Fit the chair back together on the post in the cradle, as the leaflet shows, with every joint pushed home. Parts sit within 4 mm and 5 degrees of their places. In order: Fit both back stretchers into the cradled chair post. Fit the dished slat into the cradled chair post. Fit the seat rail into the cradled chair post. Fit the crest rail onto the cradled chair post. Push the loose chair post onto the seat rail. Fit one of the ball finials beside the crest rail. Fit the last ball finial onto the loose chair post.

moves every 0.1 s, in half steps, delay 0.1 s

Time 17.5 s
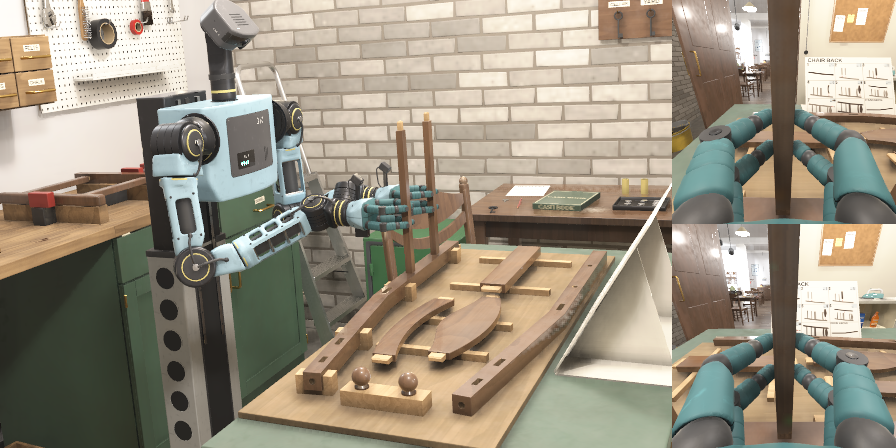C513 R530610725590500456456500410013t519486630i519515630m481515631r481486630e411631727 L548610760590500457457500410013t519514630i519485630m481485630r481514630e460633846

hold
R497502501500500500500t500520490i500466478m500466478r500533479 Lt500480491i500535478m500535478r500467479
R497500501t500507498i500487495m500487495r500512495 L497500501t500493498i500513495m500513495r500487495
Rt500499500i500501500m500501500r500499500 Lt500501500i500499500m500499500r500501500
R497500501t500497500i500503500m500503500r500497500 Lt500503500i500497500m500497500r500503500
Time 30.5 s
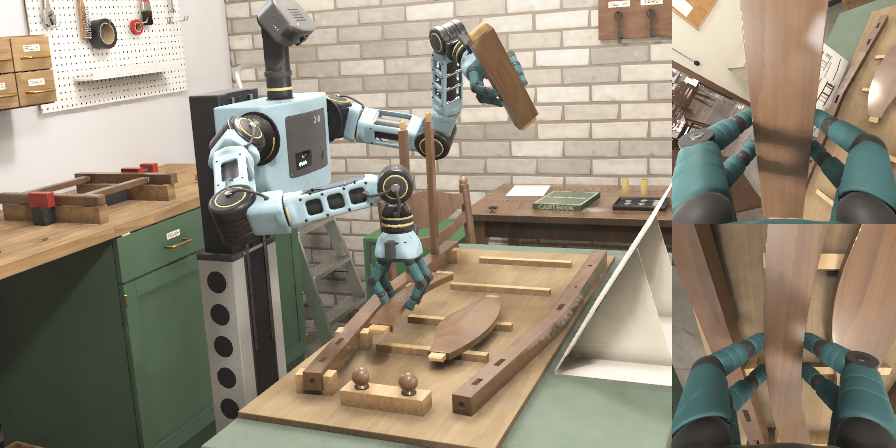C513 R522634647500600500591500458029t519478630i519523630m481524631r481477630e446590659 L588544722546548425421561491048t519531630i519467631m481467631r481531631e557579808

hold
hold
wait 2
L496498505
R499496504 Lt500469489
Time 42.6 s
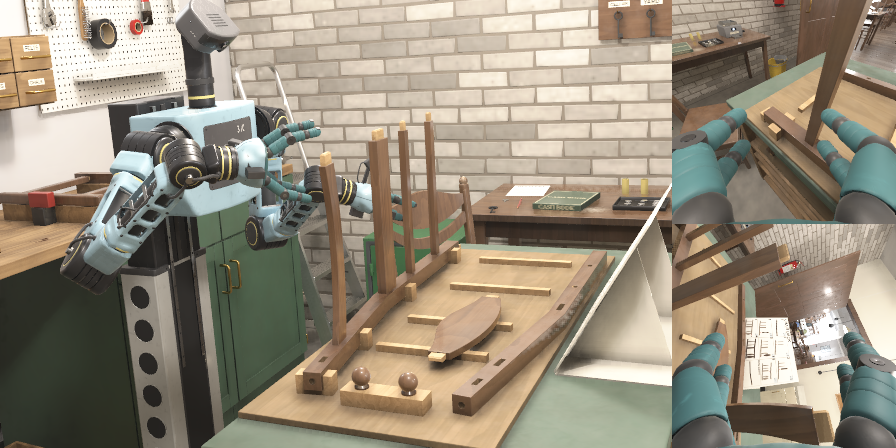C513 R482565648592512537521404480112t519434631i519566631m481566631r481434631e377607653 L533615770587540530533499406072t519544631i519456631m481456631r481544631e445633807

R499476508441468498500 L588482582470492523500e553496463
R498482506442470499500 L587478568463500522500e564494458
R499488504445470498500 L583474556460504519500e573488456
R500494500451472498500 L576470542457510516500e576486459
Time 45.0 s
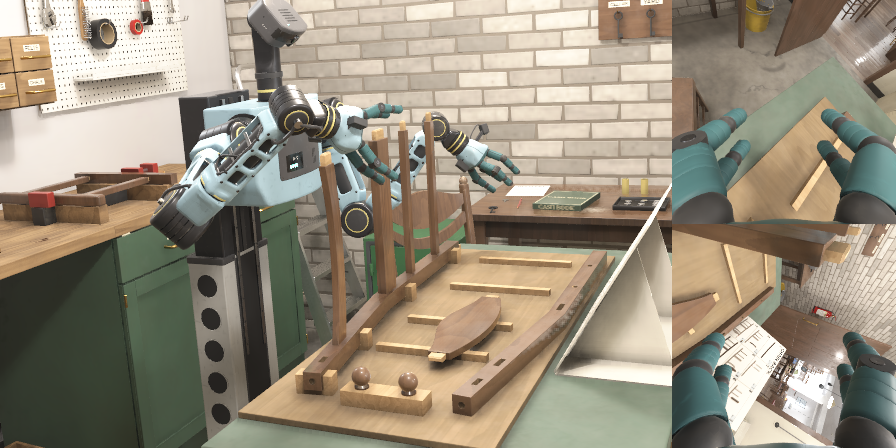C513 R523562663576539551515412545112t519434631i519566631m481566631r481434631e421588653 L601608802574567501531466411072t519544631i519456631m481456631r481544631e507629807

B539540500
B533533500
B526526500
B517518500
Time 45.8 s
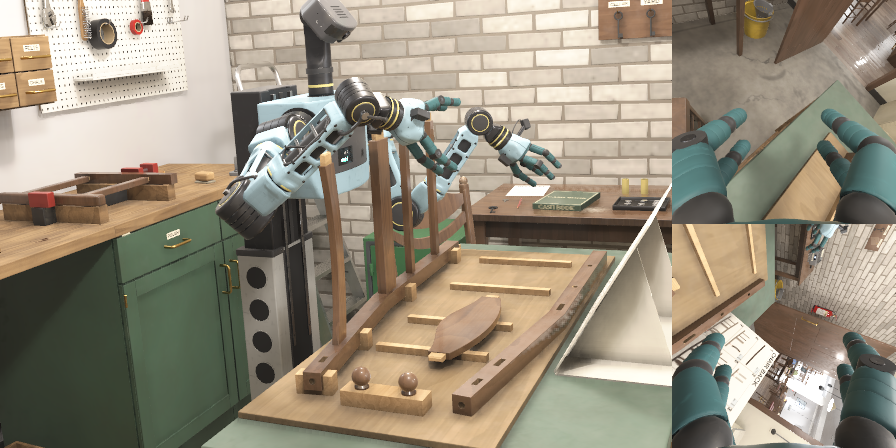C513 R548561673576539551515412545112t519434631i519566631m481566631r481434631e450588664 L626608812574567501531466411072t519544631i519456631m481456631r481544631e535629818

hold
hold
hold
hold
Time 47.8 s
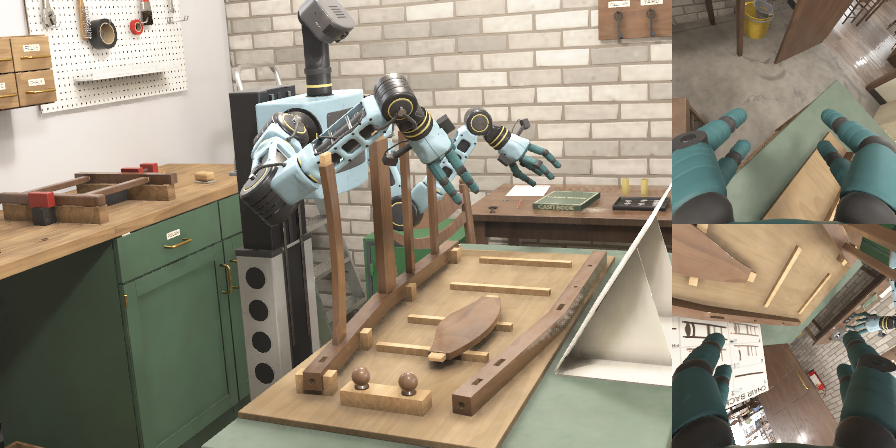C513 R551579666548572550478454586112t519434631i519566631m481566631r481434631e463581660 L626608811574567501531466411072t519544631i519456631m481456631r481544631e535629818

R511582477460454508500
R512584475461454511500e538496502
R510586474461454511500e532494502
R508590473461454511500e530492501
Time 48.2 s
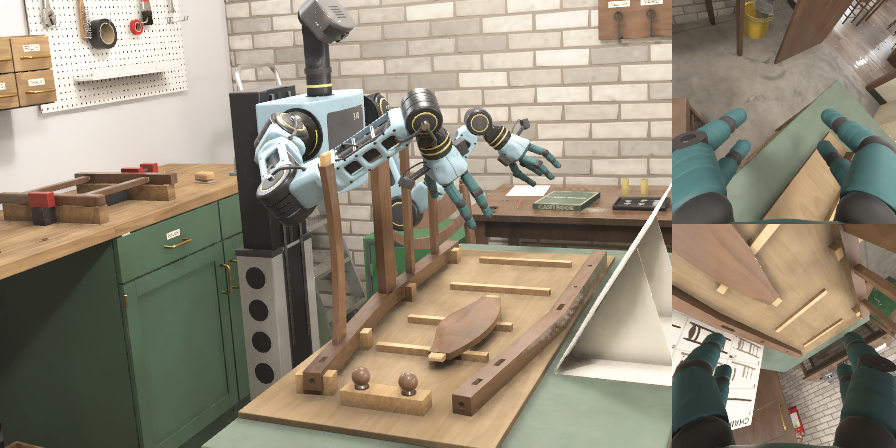C513 R553593661531584544456472585112t519434631i519566631m481566631r481434631e471582660 L626608811574567501531466411072t519544631i519456631m481456631r481544631e535629818

R506592474461454511500e530504505
R504594474461454511500
R502596473461452511500
R498596473460452510500
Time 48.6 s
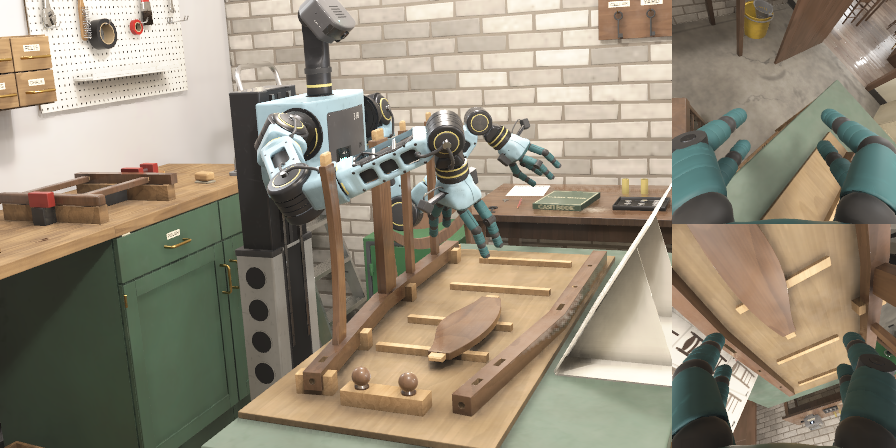C513 R554607656517593533437484576112t519434631i519566631m481566631r481434631e476582661 L626608811574567501531466411072t519544631i519456631m481456631r481544631e535629818

R496596473460452510500
R494592476460456510500
R493586478463460507500
R493568484470468505500
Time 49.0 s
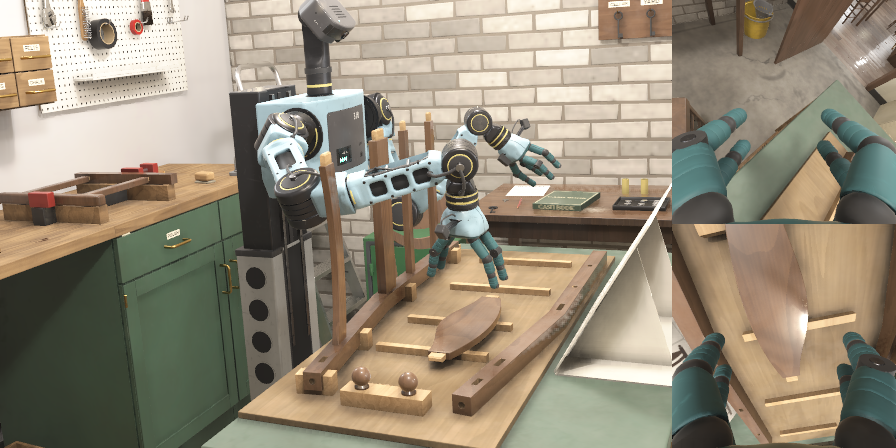C513 R553625650503599512417495556112t519434631i519566631m481566631r481434631e478584662 L626608811574567501531466411072t519544631i519456631m481456631r481544631e535628818

R494546489480476503500
R495524496487486501500
R498510499494494500500
hold
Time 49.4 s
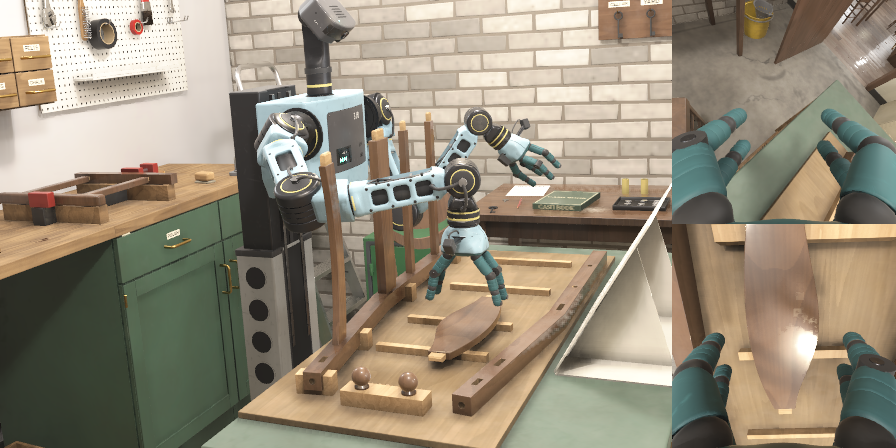C513 R552633648500600500411500545112t519434631i519566631m481566631r481434631e477586662 L626608811574567501531466411072t519544631i519456631m481456631r481544631e535628818

hold
hold
R499510502
R499522502
R499542502
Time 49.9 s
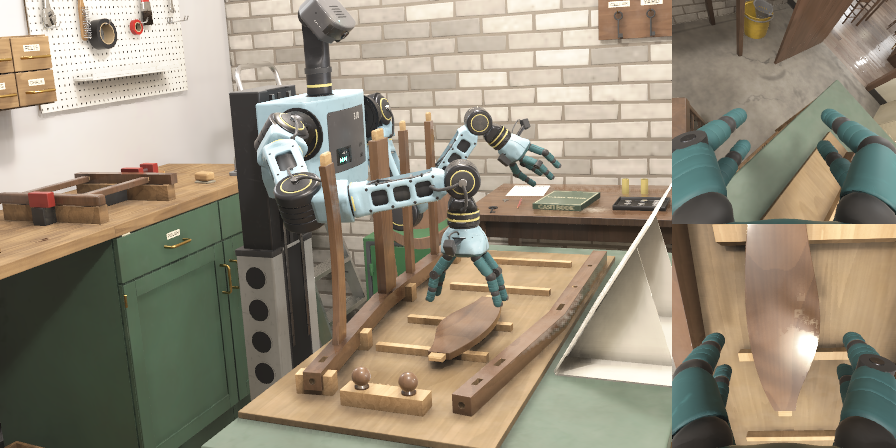C513 R552633648500600500410500545112t519434631i519566631m481566631r481434631e477587662 L626608811574567501531466411072t519544631i519456631m481456631r481544631e535628818

R501556503
R499560504
R499556502t500506500i500494500m500494500r500506500
R497542503t500512500i500488500m500488500r500512500
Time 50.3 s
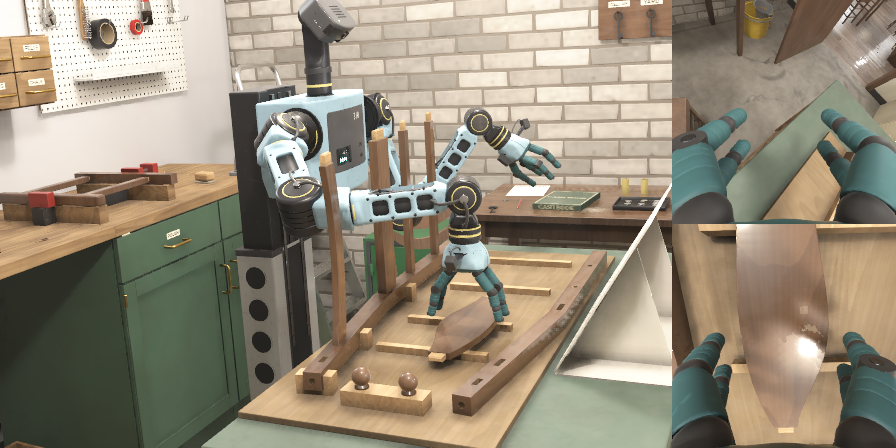C513 R552642648500600500411500545112t519434631i519566631m481566631r481434631e477589663 L626608811574567501531466411072t519544631i519456631m481456631r481544631e535628818

R499528502t500512500m500488500
R499514502t500511500i500489500m500489500r500511500
Rt500504500i500490500m500490500r500510500
Rt500513502i500480502m500481502r500518502
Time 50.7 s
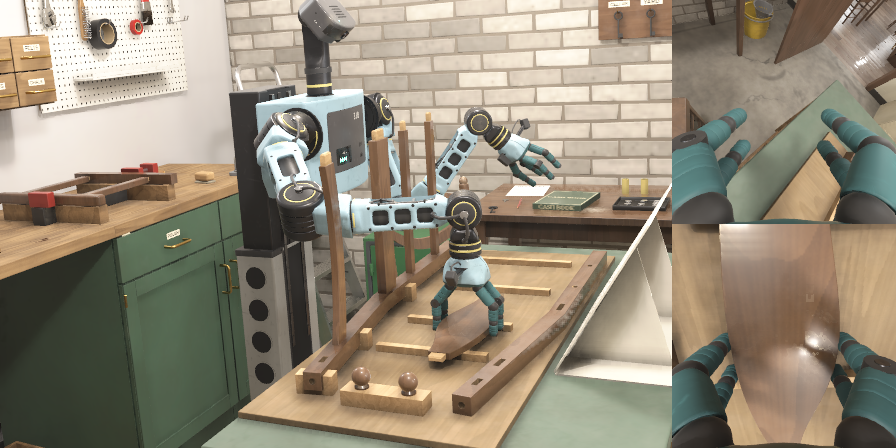C513 R552648648500600500411500545094t519446631i519556631m481554631r481446631e477591664 L626608811574567501531466411072t519544631i519456631m481456631r481544631e535628818

Rt500528500i500458498m500459498r500539498
Rt500540497i500442490m500443490r500556490
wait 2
R499488504i500443489
R499472504
R499440504501502498500
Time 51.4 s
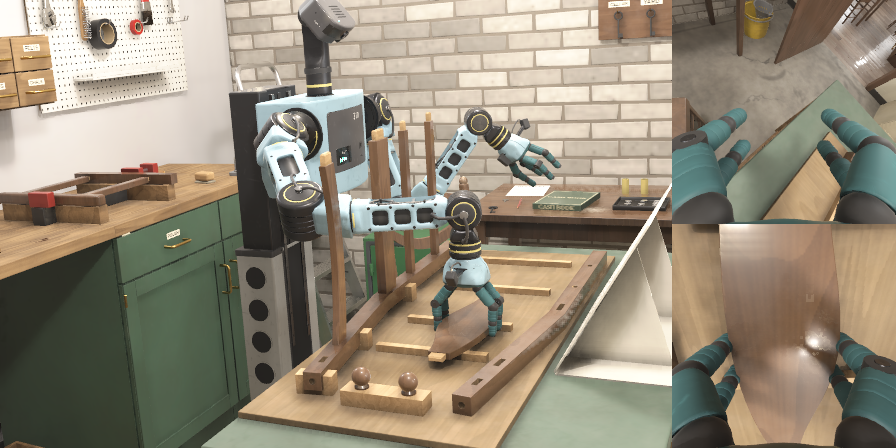C513 R552648648500600500410500544089t519448631i519553631m481552632r481449632e477591664 L626608811574567501531466411072t519544631i519456631m481456631r481544631e535628818

R500410504503504497500
R502380511512510492500
R505364519522518487500
R506354528533526481500
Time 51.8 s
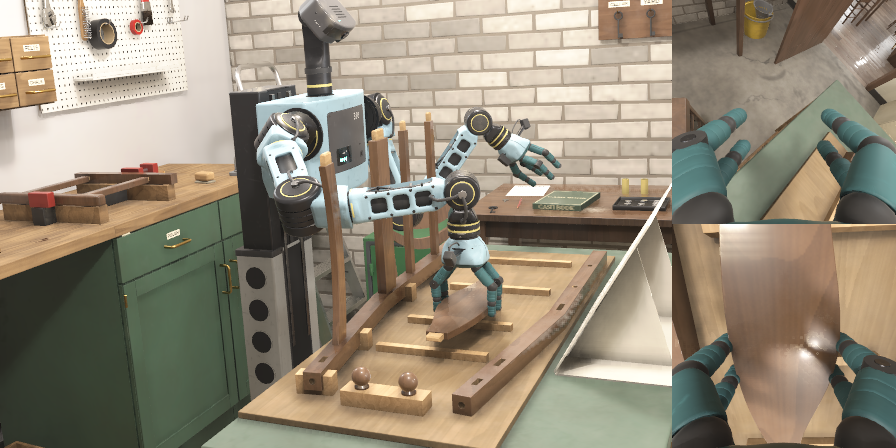C513 R553636648502600502412501547089t519448631i519553631m481552632r481449632e477588662 L626608811574567501531466411072t519544631i519456631m481456631r481544631e535629818

R505350532541534477500
R500346534548538476500
R493346534550540477500e480472490
R484348530552540477500e474472490
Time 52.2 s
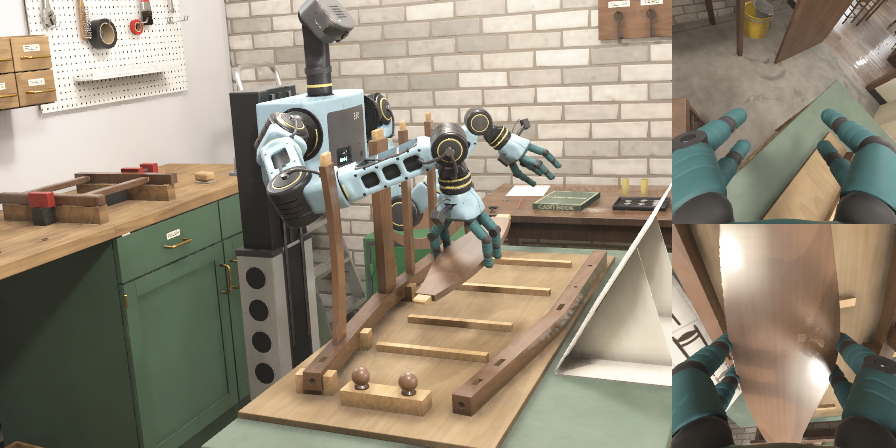C513 R554615653514597518419500559089t519448631i519553631m481552632r481449632e475583661 L626608811574567501531466411072t519544631i519456631m481456631r481544631e535628818

R478350528554540478500e469472490
R470354523555542481500
R465358519556542483500
R456362515555544485500
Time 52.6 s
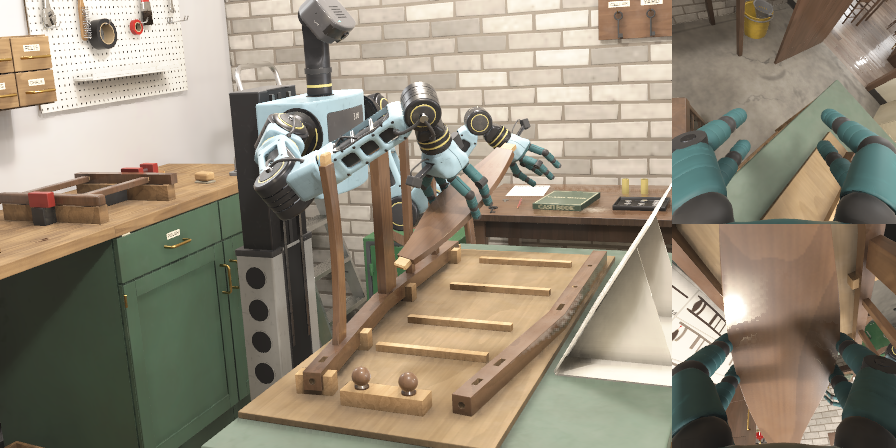C513 R552587658535584541437488577089t519448631i519553631m481552632r481449632e469578659 L626608811574567501531466411072t519544631i519456631m481456631r481544631e535629818

R451368511556544488500
R442374505557544490500
R437380501559542493500e423468504
R435392496556540494500
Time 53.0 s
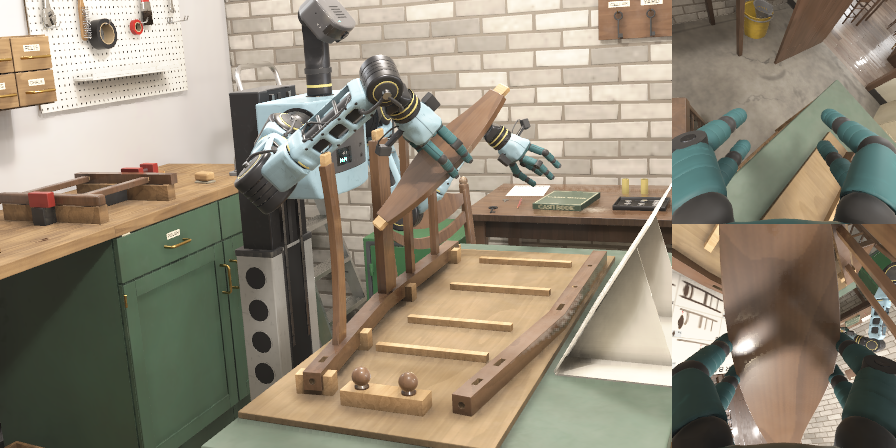C513 R544565660553566553457467584089t519448631i519553631m481552632r481449632e460574658 L626608811574567501531466411072t519544631i519456631m481456631r481544631e535629818

R436402494553538495500e415466514 Le502500501
R438414493548534497500e446494513
R437424491548532499500e477532510
R433432485548532499500
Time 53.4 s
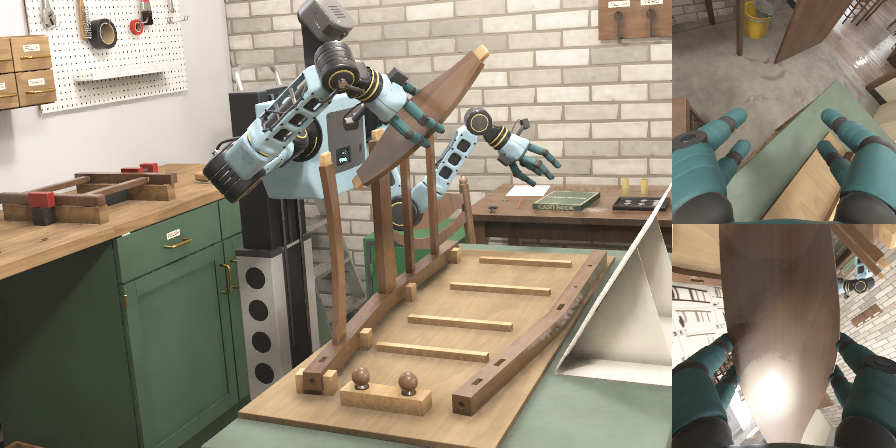C513 R534548658568547557475442578089t519448631i519553631m481552632r481449632e446569660 L626608811574567501531466411072t519544631i519456631m481456631r481544631e535629818

R426438475551534501500
R417442470555534502500
R411446463558536505500
R407454457562536507500
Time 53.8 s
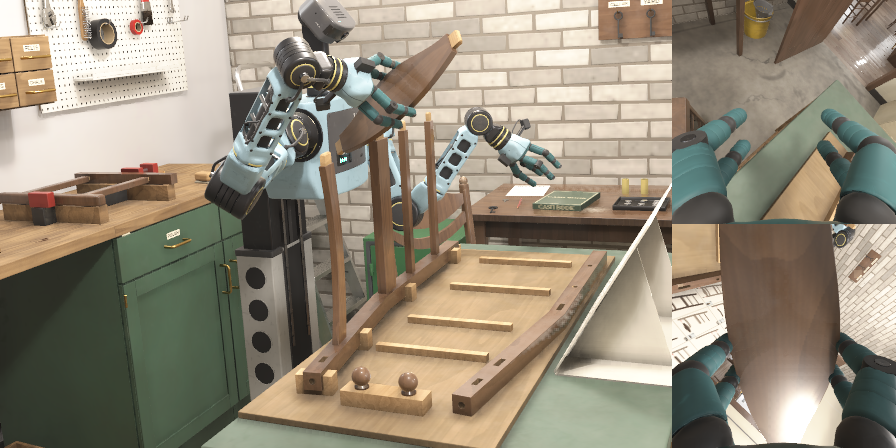C513 R523537654579531553489422562089t519448631i519553631m481552632r481449632e446578662 L626608811574567501531466411072t519544631i519456631m481456631r481544631e535629818

R407464453564534508500
R408476445564534508500
R407488440565532508500
R408502434567532509500
